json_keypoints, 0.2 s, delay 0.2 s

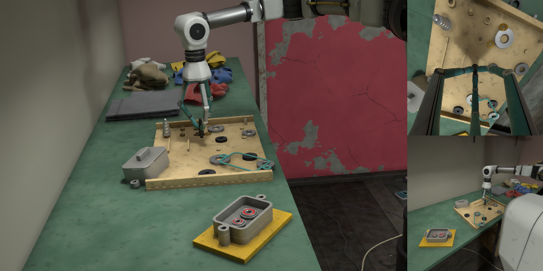R 592 -327 69, 1 0 -100, -100 6 0, 8, tips 0 -10 198, 9 5 199, -9 6 199. Base. Camera 443 1108 608, 9 -93 -37, -99 -7 -8
{"arm": {"points": [591.1, -327.4, 189.5, 605.7, -327.8, 69.5, 577.7, -326.2, 69.4], "thumb": [0.0, -10.2, 198.5], "index": [9.3, 5.3, 198.9], "middle": [-8.8, 5.5, 199.2]}, "base": [0.0, 0.0, 0.000]}

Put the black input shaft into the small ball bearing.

{"arm": {"points": [567.3, -223.4, 214.1, 577.8, -223.5, 94.1, 557.8, -222.4, 94.0], "thumb": [0.0, -0.6, 195.5], "index": [-3.6, -2.2, 193.7], "middle": [4.9, -2.2, 193.8]}, "base": [0.1, 0.0, 0.000]}
